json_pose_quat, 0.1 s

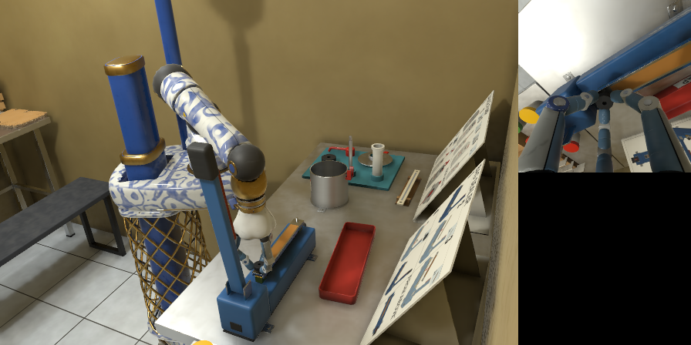R 299 -509 907, 0 0 -100, 99 16 0, 21, tips 0 -18 146, 16 9 146, -16 9 146. Base. Camera 476 -1286 1533, -17 88 -45, 98 15 -10
{"arm": {"position": [0.299, -0.509, 0.907], "rotation": [0.002, 0.647, 0.763, 0.001], "gripper": 0.021, "thumb": [0.000, -0.018, 0.146], "index": [0.016, 0.009, 0.146], "middle": [-0.016, 0.009, 0.146]}, "base": [0.000, 0.000, 0.000]}

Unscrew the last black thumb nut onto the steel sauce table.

{"arm": {"rotation": [0.002, 0.439, 0.898, -0.003], "gripper": 0.006, "thumb": [0.000, -0.007, 0.141], "index": [0.002, 0.000, 0.138], "middle": [-0.003, 0.002, 0.138]}}
